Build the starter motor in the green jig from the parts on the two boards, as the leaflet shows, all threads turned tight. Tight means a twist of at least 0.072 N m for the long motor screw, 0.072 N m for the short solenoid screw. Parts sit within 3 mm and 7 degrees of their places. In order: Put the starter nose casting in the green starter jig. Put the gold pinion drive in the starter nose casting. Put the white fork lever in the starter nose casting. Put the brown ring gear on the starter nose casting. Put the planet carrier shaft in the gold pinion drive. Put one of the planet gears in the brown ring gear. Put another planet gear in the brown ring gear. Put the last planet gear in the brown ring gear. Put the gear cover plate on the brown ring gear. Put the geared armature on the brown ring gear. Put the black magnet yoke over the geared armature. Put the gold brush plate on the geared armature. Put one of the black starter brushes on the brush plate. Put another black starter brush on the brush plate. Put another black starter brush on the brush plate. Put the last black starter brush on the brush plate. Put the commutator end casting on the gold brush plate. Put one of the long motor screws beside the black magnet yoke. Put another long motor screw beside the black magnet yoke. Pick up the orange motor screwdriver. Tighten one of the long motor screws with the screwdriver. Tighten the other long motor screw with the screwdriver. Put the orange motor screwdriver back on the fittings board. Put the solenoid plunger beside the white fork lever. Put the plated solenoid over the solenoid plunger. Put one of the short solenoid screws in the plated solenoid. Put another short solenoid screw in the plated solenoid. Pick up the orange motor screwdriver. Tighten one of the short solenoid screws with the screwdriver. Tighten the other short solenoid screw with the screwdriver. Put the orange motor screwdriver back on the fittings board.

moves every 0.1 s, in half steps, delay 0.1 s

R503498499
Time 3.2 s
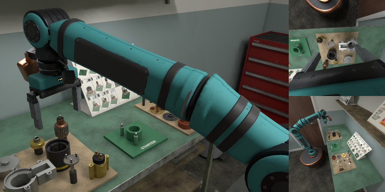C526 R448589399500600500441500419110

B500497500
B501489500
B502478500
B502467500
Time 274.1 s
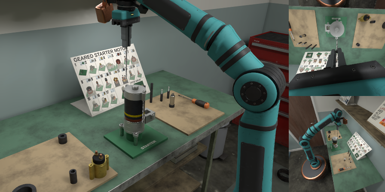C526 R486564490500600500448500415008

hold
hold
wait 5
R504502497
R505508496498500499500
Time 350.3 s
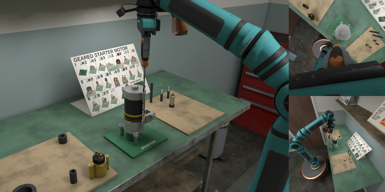C526 R504567472500600500489500599031

R503492499500410500500
R503496499500384500500
R501496498500378500500
R501498498500378500500
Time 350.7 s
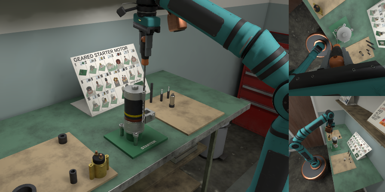C526 R504566472501600500447501585031

R502498497499378502500
R504498497499378502500
R503496499499376502500
R503498499500376500500
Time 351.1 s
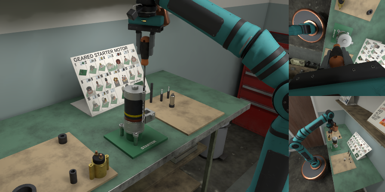C526 R504566472501600499402501521031

R503498499500376500500
R503498499499378502500
R503496499499378502500
R501496498499376502500
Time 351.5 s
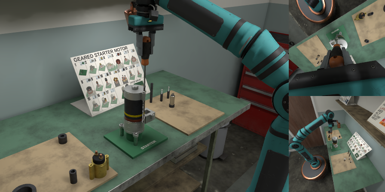C526 R504566472501600500417501444031

R501498498499376502500
R503498499499376502500
R503498499499378502500
R503496499500378500500
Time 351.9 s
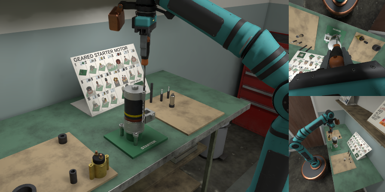C526 R504566472500600500484500401031

R501498498500376500500
R501498498500376500500
R503498499498376499500
R503496499498378499500
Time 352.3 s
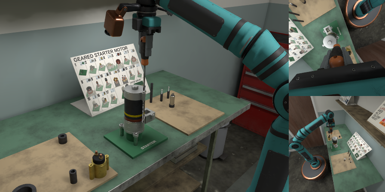C526 R504566472500600500560500420031

R503496499498378499500
R501498498500376500500
R503498499500384500500
R503500499500422500500
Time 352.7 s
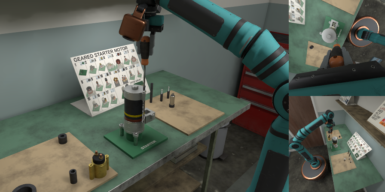C526 R504566472500600500599500488031

R503500499500464500500
R501504498
R502506497
hold
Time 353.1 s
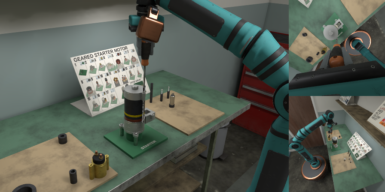C526 R504566472500600500597500523031

R503502499
hold
hold
R503500499500544500500
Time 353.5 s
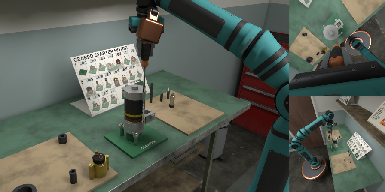C526 R504567472500600500597500522031

R503500499500590500500
R503500499501620498500
R503500499501624498500
R503500499501624498500
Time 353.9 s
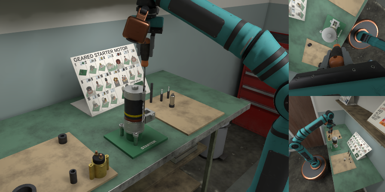C526 R504567472500600500597500477031

R504500497500624500500
R504500497500624500500
R504500497501624498500
R503500499501624498500
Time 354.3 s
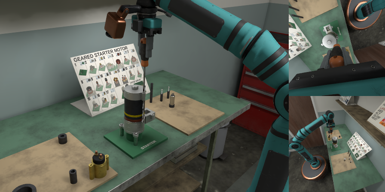C526 R504567472500600500551500414031

R503500499501626498500
R504500497501626498500
R504500497501624498500
R504500497501624498500
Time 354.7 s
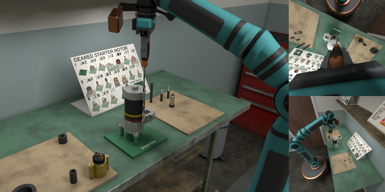C526 R504567472500600500472500404031

R504500497501624498500
R501500498501624498500
R501500498501624498500
R501500498499624497500
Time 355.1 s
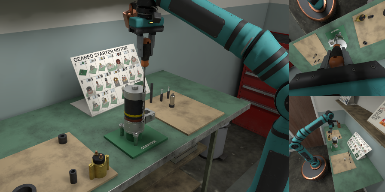C526 R504567472500600500411500454031

R503500499500624500500
R504500497500624500500
R504500497500624500500
R501500498499624497500
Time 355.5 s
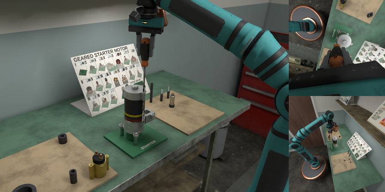C526 R504567472500600500406500533031

R501500498499624497500
R501500498498624499500
R503498499500616500500
R503494499500576500500
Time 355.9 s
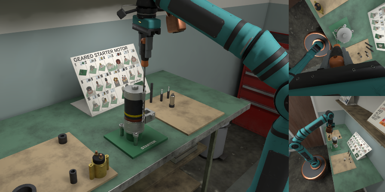C526 R504567472500600500459500591031

R501488498498524499500
R503488499500460500500
R503492499500412500500
R503496499500384500500
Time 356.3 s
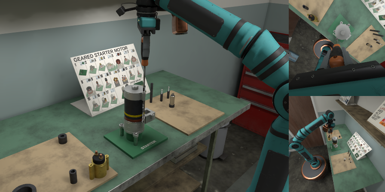C526 R504566472501600500482501598031

R501496498500378500500
R501496498499376502500
R502498497499376502500
R504498497499376502500
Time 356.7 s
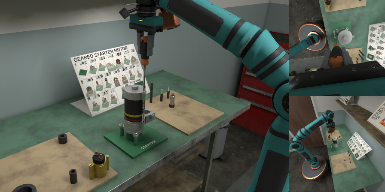C526 R504566472501600499418501557031

R503498499502378501500
R503496499502378501500
R503498499499376502500
R503498499499376502500
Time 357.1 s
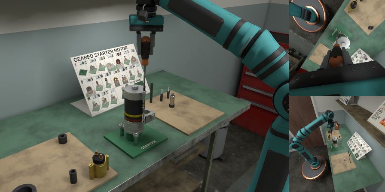C526 R504566472501600500402501481031

R503498499499376502500
R501496498500378500500
R501496498500378500500
R501498498499378502500
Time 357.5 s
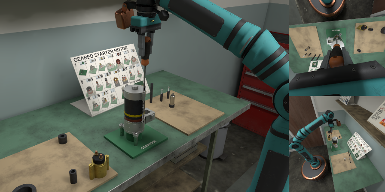C526 R504566472501600500446500416031

R503498499497376501500
R503498499497376501500
R503498499500376500500
R503498499500378500500
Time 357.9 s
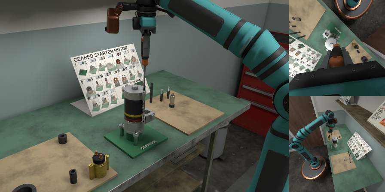C526 R504566472500600500524500403031

R504496497500378500500
R501496498498378499500
R501498498498376499500
R503498499498376499500
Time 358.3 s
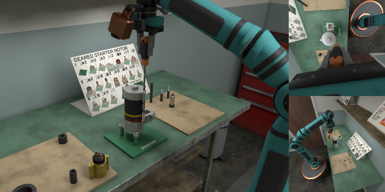C526 R504566472500600500586500449031

R503498499500384500500
R503498499500422500500
R501500498500464500500
R501504498
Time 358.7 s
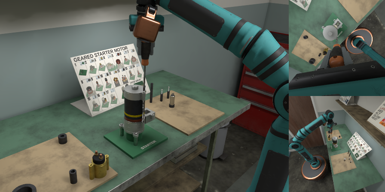C526 R504566472500600500598500519031

R501508498
hold
hold
R503500499
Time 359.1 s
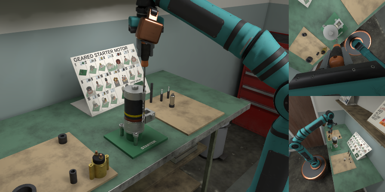C526 R504567472500600500598500522031

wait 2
R503500499500544500500
R503500499500590500500
R503500499500620500500
R503500499501624498500
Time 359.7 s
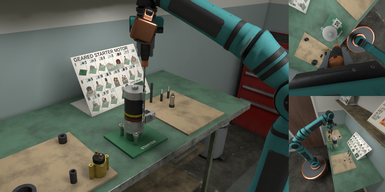C526 R504567472500600500600500497031

R503500499501624498500
R504500497501624498500
R504500497503626499500
R504500497503626499500
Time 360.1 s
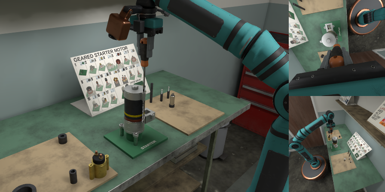C526 R504567472500600499567499426031

R503500499501624498500
R503500499500624500500
R504500497500624500500
R504500497501624498500
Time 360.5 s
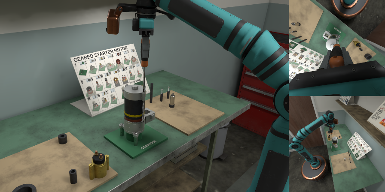C526 R504567472500600499492499400031

R504500497501624498500
R501500498499624497500
R504500497501624498500
R502500497501624498500
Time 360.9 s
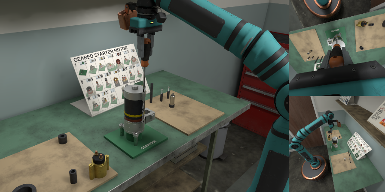C526 R504567472500600500422500437031

R504500497501624498500
R501500498499624497500
R503500499498624499500
R501500498498624499500
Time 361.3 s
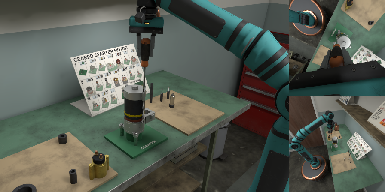C526 R504567472500600500401500513031

R504500497500624500500
R501500498499624497500
R501500498498624499500
R501498498498616499500
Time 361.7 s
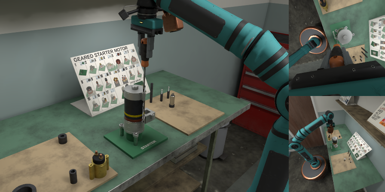C526 R504567472500600500442500581031

R503494499500576500500
R503488499500524500500
R503488499500458500500
R501492498500410500500
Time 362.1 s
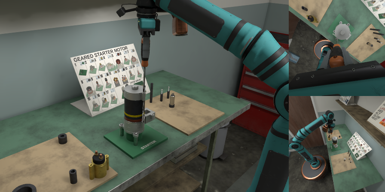C526 R504567472500600500490500599031

R501496498500384500500
R501496498500378500500
R503496499499378502500
R504498497499378502500
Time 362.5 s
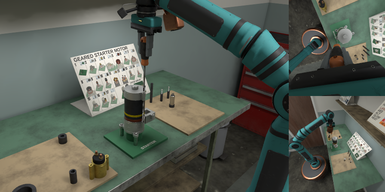C526 R504566472501600500431501572031

R504498497499378502500
R503498499500376500500
R503496499500376500500
R501498498499376502500
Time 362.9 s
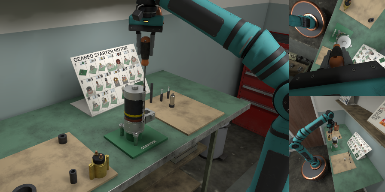C526 R504566472501600499400501501031

R501498498499376502500
R503498499499378502500
R503496499499378502500
R503496499499378502500
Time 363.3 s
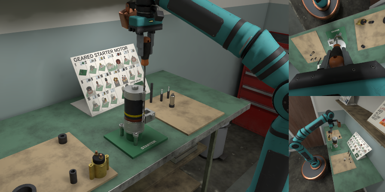C526 R504566472501600500430500428031

R503498499499376502500
R503498499499376502500
R501498498500376500500
R501496498500376500500
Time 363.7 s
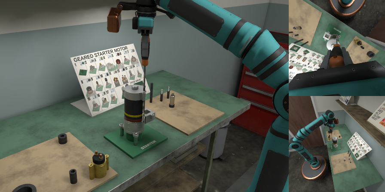C526 R504566472500600500504500400031

R501498498500376500500
R503498499498378499500
R503498499498378499500
R503496499498378499500
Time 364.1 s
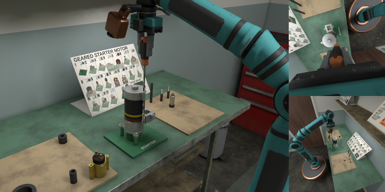C526 R504566472500600500575500434031

R503496499499376502500
R503498499500384500500
R503500499500422500500
R501500498500464500500
